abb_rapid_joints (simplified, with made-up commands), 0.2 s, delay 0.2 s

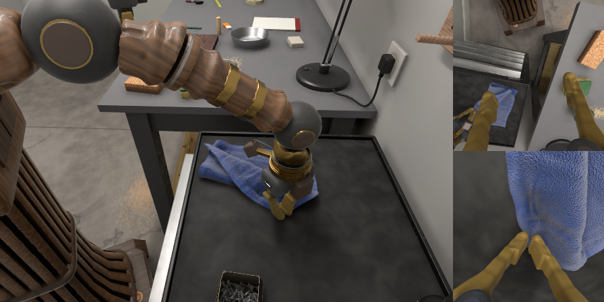R joints 106 5 -13 52 14 -54 66, 610 -340 886, 1 -1 -100, 99 14 1, 3. L joints 150 -8 37 90 -14 -61 43, 429 -5 1117, 0 0 -100, 0 100 0, 100. Torso joints 418. Camera 385 -606 1353, 28 68 -68, 92 -39 -2
T_ROB_R: MoveAbsJ [106.3,4.9,-13.1,51.9,13.9,-53.8,65.8], v10, fine, tool0;
T_ROB_R: g_MoveTo 2.7;
T_ROB_L: MoveAbsJ [150.0,-8.5,36.6,89.8,-13.7,-61.2,42.5], v10, fine, tool0;
T_ROB_L: g_MoveTo 100.0;
Set_torso [418.3];

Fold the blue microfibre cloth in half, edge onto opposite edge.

T_ROB_R: MoveAbsJ [110.5,3.7,-12.6,57.8,12.7,-48.2,61.4], v150, fine, tool0;
T_ROB_R: g_MoveTo 0.9;
T_ROB_L: MoveAbsJ [150.2,-8.4,36.6,90.0,-13.7,-61.1,42.5], v10, fine, tool0;
